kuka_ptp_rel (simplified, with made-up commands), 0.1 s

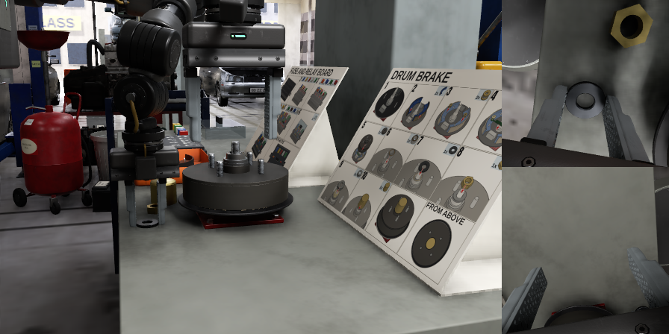R joints 114 42 -117 127 -71 7 83, 429 -284 197, 0 0 -100, -100 1 0, 80. L joints 85 -10 -118 107 -65 -12 114, 340 -19 13, 0 0 -100, 100 -2 0, 37. Torso joints 781. Camera 290 -846 274, 27 94 -21, 96 -27 0

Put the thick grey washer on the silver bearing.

L: PTP_REL {A1 0.56, A2 0.06, A3 0.50, A4 0.62, A5 -0.36, A6 0.37, A7 0.52}
L: GRIP(0.4)
